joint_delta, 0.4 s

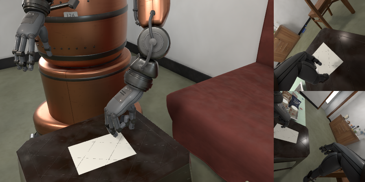R joints 4 86 31 110 40 -70 -54, 425 66 632, 0 0 -100, 100 0 0, 81, tips 13 -10 103, 18 89 104, 3 90 105, -11 90 102. L joints 29 85 -11 66 -116 -26 43, 491 293 489, -7 9 -99, -67 73 11, 19, tips 12 -17 105, 13 -61 105, 5 -36 62, -9 -34 56. Torso joints 26. Camera 962 437 847, -87 -20 -46, -20 98 -3

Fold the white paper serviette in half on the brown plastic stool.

L492512492483494491510501t500500500i500500500m501500500r500501500
